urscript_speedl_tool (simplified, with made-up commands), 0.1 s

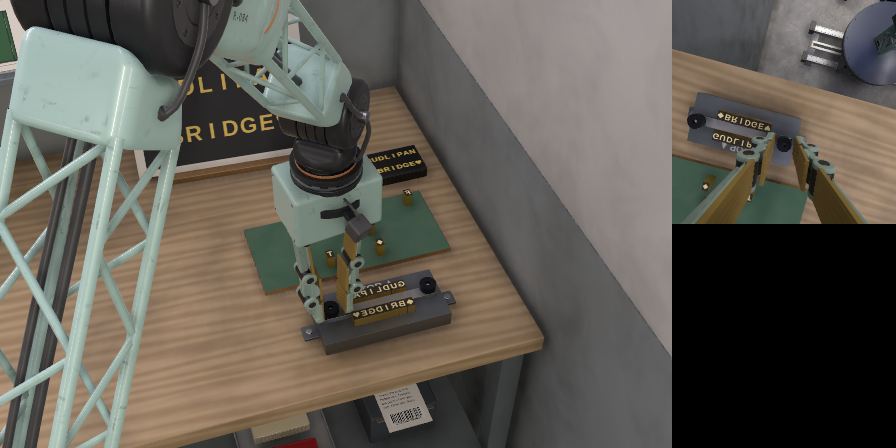R -23 1011 876, 0 100 0, -91 0 -41, 32. Base. Camera 1077, -1 70 71, 100 1 0

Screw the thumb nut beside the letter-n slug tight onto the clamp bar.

speedl(in_tool([0.000, 0.000, 0.000, 0.00, 0.00, -1.60]), a=5)
rq_move(209)
set_base([0.000, 0.000, 0.00])
